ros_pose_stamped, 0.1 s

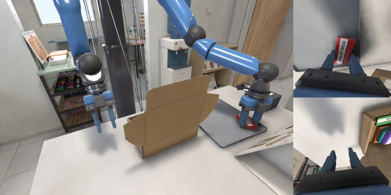R 462 -193 901, 42 0 -91, 0 100 0, 40. L 610 380 809, 6 -3 -100, 41 91 0, 44. Base. Camera 872 -197 1234, -80 32 -51, 40 91 -5
right_pose: {position: {x: 0.4625, y: -0.1933, z: 0.9005}, orientation: {x: 0.001, y: 0.976, z: 0.000, w: 0.216}}
right_gripper: {position: 0.0404}
left_pose: {position: {x: 0.6098, y: 0.3799, z: 0.8085}, orientation: {x: 0.207, y: 0.978, z: -0.007, w: 0.034}}
left_gripper: {position: 0.0437}
base: {forward: 0.0000, left: 0.0000, turn_left: 0.000}

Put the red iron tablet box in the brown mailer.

right_pose: {position: {x: 0.4624, y: -0.1934, z: 0.9006}, orientation: {x: 0.001, y: 0.976, z: 0.000, w: 0.217}}
left_pose: {position: {x: 0.6099, y: 0.3798, z: 0.8438}, orientation: {x: 0.207, y: 0.978, z: -0.007, w: 0.034}}
left_gripper: {position: 0.0378}
base: {forward: -0.0001, left: -0.0001, turn_left: 0.000}
